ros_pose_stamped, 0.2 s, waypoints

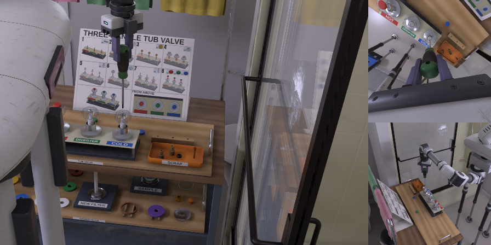R 569 -295 1180, -1 0 -100, 65 -76 -1, 31. Base. Camera -644 -339 1700, 85 -10 -52, -8 -99 7
pose: {position: {x: 0.5693, y: -0.2954, z: 1.1800}, orientation: {x: -0.938, y: -0.345, z: 0.002, w: 0.002}}
gripper: {position: 0.0308}
base: {forward: 0.0000, left: 0.0000, turn_left: 0.000}

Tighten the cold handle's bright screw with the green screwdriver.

pose: {position: {x: 0.5695, y: -0.2950, z: 1.1695}, orientation: {x: -0.938, y: -0.346, z: 0.002, w: 0.002}}
gripper: {position: 0.0213}
base: {forward: -0.0001, left: 0.0000, turn_left: 0.000}
